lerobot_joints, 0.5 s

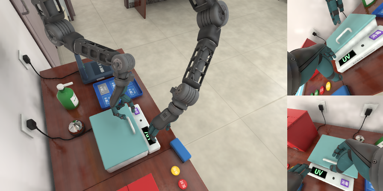R joints 11 -3 -58 86 -22 -84 136, 424 103 179, 31 49 -82, 43 -84 -34, 32, tips 15 23 124, 23 70 126, 6 70 126, -10 40 66. L joints 11 44 -42 84 74 -31 -62, 481 246 108, 22 4 -98, -45 89 -7, 66, tips 15 -6 125, 21 -87 126, 4 -87 125, -12 -88 122. Torso joints 594. Base. Camera 781 166 809, -58 1 -81, 0 100 1
{"right_j1.pos": 10.6, "right_j2.pos": -3.0, "right_j3.pos": -57.8, "right_j4.pos": 85.7, "right_j5.pos": -21.9, "right_j6.pos": -83.6, "right_j7.pos": 136.4, "right_grip.pos": 33, "right_thumb_x.pos": 15.1, "right_thumb_y.pos": 23.2, "right_thumb_z.pos": 124.3, "right_index_x.pos": 23.5, "right_index_y.pos": 70.2, "right_index_z.pos": 125.9, "right_middle_x.pos": 5.9, "right_middle_y.pos": 70.0, "right_middle_z.pos": 125.6, "right_ring_x.pos": -9.9, "right_ring_y.pos": 40.3, "right_ring_z.pos": 66.5, "left_j1.pos": 11.2, "left_j2.pos": 44.1, "left_j3.pos": -42.0, "left_j4.pos": 84.2, "left_j5.pos": 74.1, "left_j6.pos": -31.1, "left_j7.pos": -62.2, "left_grip.pos": 69, "left_thumb_x.pos": 14.6, "left_thumb_y.pos": -6.3, "left_thumb_z.pos": 124.6, "left_index_x.pos": 21.0, "left_index_y.pos": -87.3, "left_index_z.pos": 125.6, "left_middle_x.pos": 4.1, "left_middle_y.pos": -87.3, "left_middle_z.pos": 125.4, "left_ring_x.pos": -12.5, "left_ring_y.pos": -87.9, "left_ring_z.pos": 121.6, "t1.pos": 593.8, "forward.pos": 0.0, "left.pos": 0.0, "turn_left.pos": 0.0}

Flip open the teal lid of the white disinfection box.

{"right_j1.pos": 10.6, "right_j2.pos": -3.0, "right_j3.pos": -57.9, "right_j4.pos": 85.7, "right_j5.pos": -22.0, "right_j6.pos": -83.6, "right_j7.pos": 136.5, "right_grip.pos": 33, "right_thumb_x.pos": 14.6, "right_thumb_y.pos": 22.9, "right_thumb_z.pos": 124.6, "right_index_x.pos": 23.4, "right_index_y.pos": 70.1, "right_index_z.pos": 125.9, "right_middle_x.pos": 5.9, "right_middle_y.pos": 69.8, "right_middle_z.pos": 125.4, "right_ring_x.pos": -10.1, "right_ring_y.pos": 40.3, "right_ring_z.pos": 66.0, "left_j1.pos": 11.1, "left_j2.pos": 44.2, "left_j3.pos": -42.0, "left_j4.pos": 84.2, "left_j5.pos": 74.2, "left_j6.pos": -31.0, "left_j7.pos": -62.4, "left_grip.pos": 69, "left_thumb_x.pos": 14.7, "left_thumb_y.pos": -6.0, "left_thumb_z.pos": 124.6, "left_index_x.pos": 21.0, "left_index_y.pos": -87.5, "left_index_z.pos": 125.6, "left_middle_x.pos": 4.1, "left_middle_y.pos": -87.5, "left_middle_z.pos": 125.4, "left_ring_x.pos": -12.5, "left_ring_y.pos": -87.7, "left_ring_z.pos": 121.6, "t1.pos": 593.8, "forward.pos": 7.2, "left.pos": 4.2, "turn_left.pos": -0.7}
